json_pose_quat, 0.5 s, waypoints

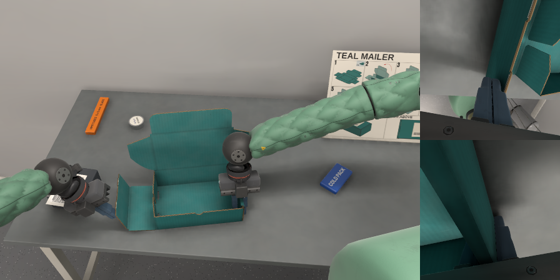R 614 3 20, -32 3 -95, -10 -100 0, 14. L 644 360 77, -5 -48 -87, -9 -87 49, 0. Base. Camera 69 196 933, 67 -13 -73, -21 -98 -1
{"right": {"position": [0.614, 0.003, 0.020], "rotation": [0.006, -0.986, 0.049, 0.161], "gripper": 0.014}, "left": {"position": [0.644, 0.360, 0.077], "rotation": [0.251, 0.967, -0.051, -0.014], "gripper": 0.000}, "base": [0.000, 0.000, 0.000]}

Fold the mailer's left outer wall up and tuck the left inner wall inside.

{"right": {"position": [0.614, 0.003, 0.015], "rotation": [0.006, -0.984, 0.048, 0.171], "gripper": 0.013}, "left": {"position": [0.642, 0.342, 0.031], "rotation": [0.217, 0.975, -0.050, -0.013], "gripper": 0.015}, "base": [0.000, 0.000, 0.001]}
